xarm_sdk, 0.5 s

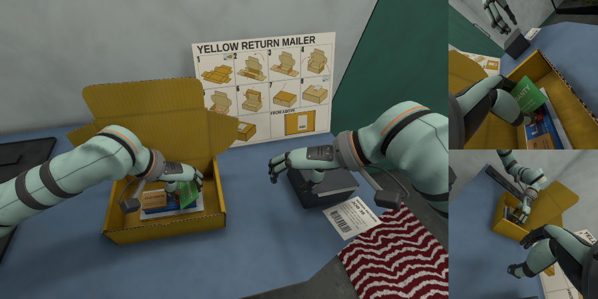R 427 -130 929, 4 13 -99, 34 93 14, 45, tips 12 11 104, 17 68 106, 4 68 105. L 451 90 850, 1 0 -100, -40 91 0, 33, tips 12 -15 104, 18 -61 105, 3 -60 105. Base. Head 0 35. Camera 196 0 1285, 67 0 -74, 0 -100 0
right.set_servo_cartesian([427.1, -130.1, 928.7, 171.9, -0.4, 159.9])
right.set_gripper_position(476)
right.move_thumb(12.3, 10.6, 104.5)
right.move_index(17.2, 68.2, 105.5)
right.move_middle(3.8, 68.4, 105.0)
left.set_servo_cartesian([450.8, 90.4, 850.0, -180.0, 0.3, -156.1])
left.set_gripper_position(346)
left.move_thumb(12.4, -15.2, 104.4)
left.move_index(18.0, -60.7, 105.1)
left.move_middle(3.2, -60.5, 104.7)
base.move(0.0, 0.0, 0.0)
head.move(0.1, 35.1)

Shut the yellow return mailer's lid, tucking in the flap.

right.set_servo_cartesian([427.0, -130.4, 928.8, 171.9, -0.3, 159.9])
right.set_gripper_position(470)
right.move_thumb(12.4, 11.5, 104.6)
right.move_index(17.2, 68.6, 105.2)
right.move_middle(3.9, 68.4, 105.0)
left.set_servo_cartesian([453.2, 83.7, 850.6, -179.9, 0.3, -156.1])
left.set_gripper_position(588)
left.move_thumb(12.4, -2.7, 104.4)
left.move_index(18.0, -74.7, 105.1)
left.move_middle(3.1, -74.9, 104.8)
